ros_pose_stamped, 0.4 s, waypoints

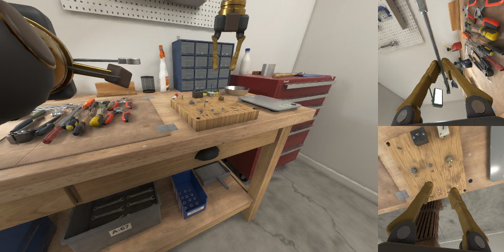R 546 -323 168, 11 -4 -99, -52 -86 -2, 36. L 488 71 176, 99 14 1, 1 0 -100, 4. Camera 173 -37 172, 82 -36 -44, -40 -92 1
right_pose: {position: {x: 0.5458, y: -0.3231, z: 0.1679}, orientation: {x: 0.961, y: -0.268, z: 0.061, w: 0.006}}
right_gripper: {position: 0.0360}
left_pose: {position: {x: 0.4879, y: 0.0706, z: 0.1761}, orientation: {x: -0.531, y: 0.463, z: -0.466, w: 0.535}}
left_gripper: {position: 0.0038}

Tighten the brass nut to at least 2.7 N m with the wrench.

right_pose: {position: {x: 0.5304, y: -0.2075, z: 0.1979}, orientation: {x: 0.921, y: -0.387, z: 0.038, w: 0.004}}
left_pose: {position: {x: 0.4957, y: 0.0509, z: 0.1611}, orientation: {x: -0.565, y: 0.421, z: -0.424, w: 0.569}}
left_gripper: {position: 0.0000}
